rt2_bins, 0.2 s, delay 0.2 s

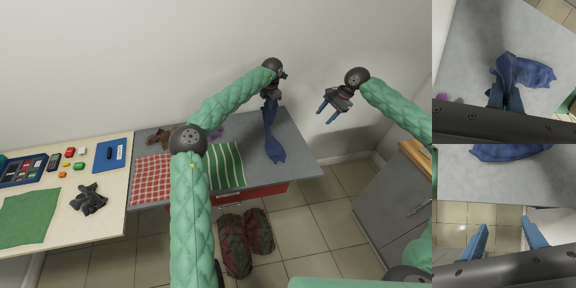R 755 -499 916, 8 35 -93, 98 15 14, 58. L 882 -281 941, 1 -7 -100, -99 -12 0, 7. Base. Camera 145 148 1645, 64 -13 -75, -28 -96 -7

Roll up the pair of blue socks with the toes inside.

0 126 140 129 143 125 121 104 114 131 148 131 129 120 245 128 128 128
